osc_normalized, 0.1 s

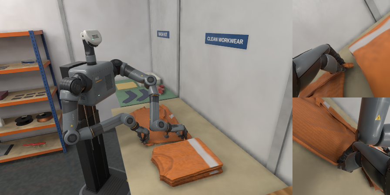R 385 7 30, -3 -3 -100, 77 64 -5, 0, tips 15 39 124, 24 52 125, 6 52 126, -13 48 121. L 651 127 38, 35 29 -89, -69 -56 -46, 0, tips 15 -36 125, 24 -51 125, 6 -52 125, -13 -48 121. Base. Camera 875 -933 791, -40 84 -38, 91 40 -6

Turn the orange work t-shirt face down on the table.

[0.000, 0.000, 0.000, 0.000, 0.000, 0.000, 1.00, 0.000, 0.000, 0.000, 0.000, 0.000, 0.000, 0.000, 0.000, 0.000, 0.000, 0.000, 0.000, -0.005, -0.007, -0.014, 0.004, -0.004, 0.000, 1.00, 0.000, 0.000, 0.000, 0.000, 0.000, 0.000, 0.000, 0.000, 0.000, 0.000, 0.000, 0.000, 0.000, 0.000, 0.000]
